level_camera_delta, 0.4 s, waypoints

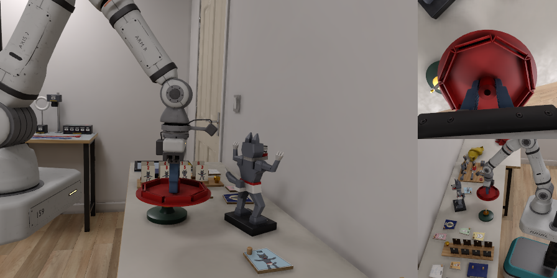R -76 212 701, 0 100 0, 3 0 -100, 27. Camera 351, 1 13 99, 100 -5 0

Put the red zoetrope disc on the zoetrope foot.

R471492618500500500486
